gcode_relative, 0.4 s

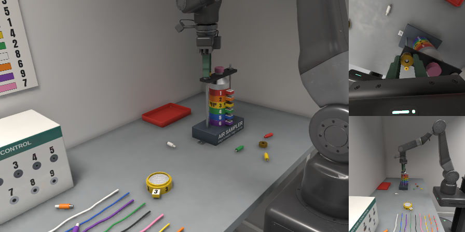R 525 -127 1052, -1 0 -100, 49 -87 0, 26. Base. Camera -73 635 1323, 65 -65 -40, -72 -69 -5

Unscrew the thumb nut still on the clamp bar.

G91 G1 X-0.1 Y-0.3 Z0.1 A0.1 B-0.3 C47.8 S0.0
